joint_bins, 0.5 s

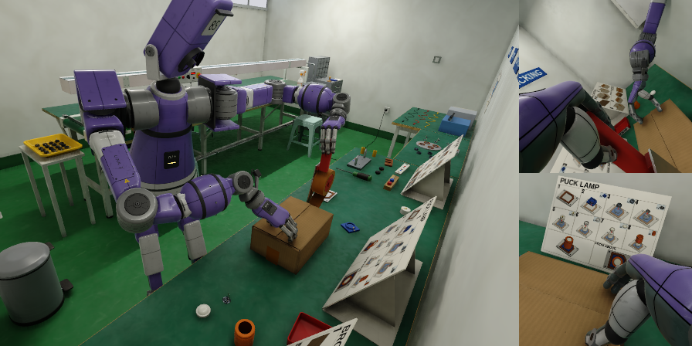R joints 73 2 -87 98 20 -64 87, 378 247 923, -10 41 -91, 93 36 6, 70, tips 17 6 124, 21 91 126, 4 91 125, -11 91 121. L joints 109 115 -90 91 152 -80 -96, 289 484 1125, 36 -28 -89, -39 82 -42, 19, tips 11 -21 124, 21 -54 125, 3 -57 125, -13 -53 121. Torso joints 486. Base. Camera 953 -280 1522, -72 52 -46, 55 83 8

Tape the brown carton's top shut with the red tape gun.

128 128 128 128 128 128 128 194 128 128 128 128 128 128 128 128 128 128 128 128 117 125 158 157 97 139 160 11 129 128 128 128 128 128 128 128 128 128 128 128 128 128 128 128
